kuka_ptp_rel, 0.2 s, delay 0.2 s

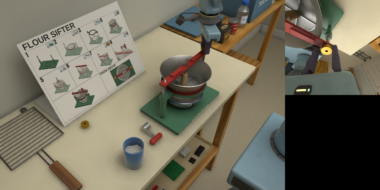R joints -11 14 -18 115 -11 61 107, 466 -35 1015, 0 0 -100, 73 -69 0, 36. Torso joints 478. Camera 101 701 1509, 49 -55 -68, -75 -66 0

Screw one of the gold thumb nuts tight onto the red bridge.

PTP_REL {A1 2.60, A2 -0.08, A3 4.05, A4 -0.07, A5 -1.18, A6 -0.08, A7 -21.22}
